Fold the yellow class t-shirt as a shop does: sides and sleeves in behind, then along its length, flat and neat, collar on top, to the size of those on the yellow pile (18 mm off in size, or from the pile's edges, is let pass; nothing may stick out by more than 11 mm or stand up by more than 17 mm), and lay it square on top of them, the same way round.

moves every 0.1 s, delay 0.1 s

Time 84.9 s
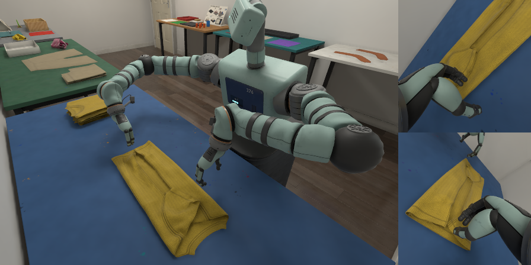C535 R428629420500600500551500414014t513526605i518552605m503553605e435580508 L505625370521596516576474560055t513495604i518427605m503427605e571565330

R504492498t500499500 L497491487500503504500t500496500i500503500m500503500
R505490497 L496489482501505505500t500494500m500501500
R506489496t500498500i500502500m500502500 L494488481501505505500t500488500i500507500m500503500
R507488495m500501500 L493488478501505506500t500496500i500504500m500504500
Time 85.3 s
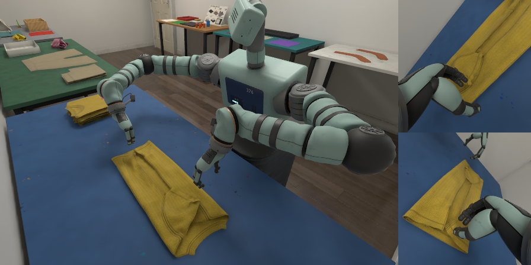C535 R429625419500600500551500414016t513525605i518554605m503554605e435579508 L502621363515597516581478555047t513489604i518430605m503429605e577565329

R507488495t500498500i500502500m500502500 L492488476501506507500t500493500i500505500
R507487494 L492488474501507508500t500500501i500502500m500502500
R508485494t500498500i500502500m500502500 L491490473501507508500t500497500i500505500m500505500
R508485494 L491493472501507508500t500497500i500505500
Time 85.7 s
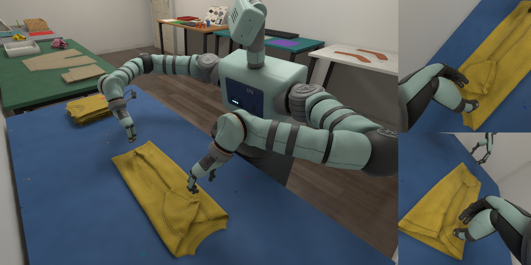C535 R432620416500600500551500414019t513523605i518556605m503556605e435577506 L497616352506598517588486546039t513485605i518435605m503433605e586567328

R508485494t500498500i500502500m500502500 L490495472501508508500m500505500
R508485494 L490497472500508508500m500501500
R508484494t500498500i500502500m500502500 L490499472500507508500t500491498i500506499m500503499
R508485495 L490500472500507507500t500499500i500501500m500502500
